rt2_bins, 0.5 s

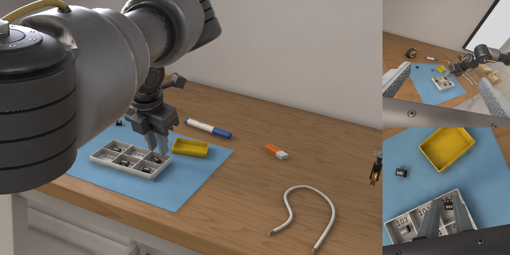R 715 -116 38, 37 -9 -92, -24 -97 0, 21. L 508 321 288, 67 -74 -7, -69 -66 31, 110. Camera -209 -501 536, 87 29 -41, 36 -92 11

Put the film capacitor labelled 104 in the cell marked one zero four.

0 128 127 127 128 128 128 205 128 128 128 128 128 128 0
